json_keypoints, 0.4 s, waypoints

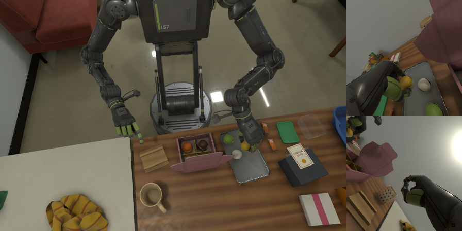R 518 -205 145, 76 12 -63, 51 49 71, 0, tips 33 78 94, 29 110 121, 5 40 64, -10 37 59, -22 37 55. L 558 247 96, 14 12 -98, -88 -45 -18, 19, tips 15 -24 124, 15 -70 125, 6 -44 71, -10 -40 64, -21 -39 58. Base. Camera 795 -14 876, -45 -3 -89, 5 100 -6
{"right": {"points": [426.6, -218.8, 220.8, 513.2, -209.6, 137.7, 523.5, -199.9, 151.8], "thumb": [32.5, 77.6, 94.1], "index": [29.2, 109.6, 121.4], "middle": [5.5, 40.4, 63.9], "ring": [-10.0, 37.3, 59.1], "little": [-21.8, 37.1, 54.6]}, "left": {"points": [541.4, 232.4, 214.2, 540.8, 238.0, 92.8, 574.6, 255.4, 99.6], "thumb": [15.4, -23.5, 124.3], "index": [15.2, -70.5, 125.5], "middle": [6.4, -43.8, 71.1], "ring": [-9.6, -40.0, 63.6], "little": [-21.2, -39.4, 57.7]}, "base": [0.0, 0.0, 0.000]}

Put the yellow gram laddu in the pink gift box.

{"right": {"points": [427.0, -220.2, 220.4, 513.6, -210.9, 137.2, 523.9, -201.2, 151.4], "thumb": [33.2, 78.0, 94.0], "index": [29.2, 109.5, 121.4], "middle": [5.5, 40.4, 63.7], "ring": [-10.0, 37.3, 58.9], "little": [-21.6, 36.9, 55.4]}, "left": {"points": [570.5, 75.0, 218.3, 564.2, 79.4, 97.2, 587.0, 107.4, 102.5], "thumb": [15.3, -25.2, 123.5], "index": [15.3, -68.7, 124.8], "middle": [6.3, -43.9, 71.1], "ring": [-9.6, -40.1, 63.5], "little": [-20.7, -39.4, 58.3]}}
